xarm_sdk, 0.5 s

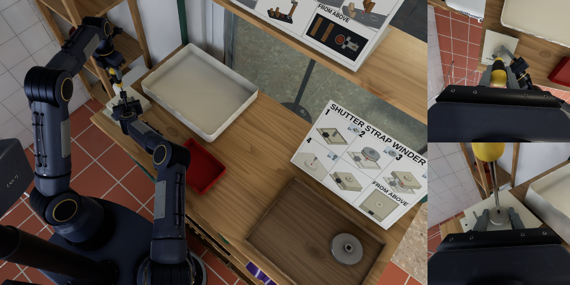R 543 403 52, 54 67 -50, 78 -62 0, 44. L 547 407 221, 0 0 -100, 2 -100 0, 28. Base. Camera 72 -339 1157, 40 25 -88, 53 -85 0
right.set_servo_cartesian([542.9, 402.9, 51.9, 179.7, -59.8, 51.7])
right.set_gripper_position(341)
left.set_servo_cartesian([546.6, 406.6, 221.4, 179.8, 0.0, 1.1])
left.set_gripper_position(220)
base.move(0.0, 0.0, 0.0)

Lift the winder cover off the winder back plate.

right.set_servo_cartesian([542.9, 403.0, 51.9, 179.7, -59.8, 51.7])
right.set_gripper_position(265)
left.set_servo_cartesian([546.0, 406.9, 224.2, 179.7, 0.0, 4.3])
left.set_gripper_position(0)
base.move(0.1, 0.0, 0.0)
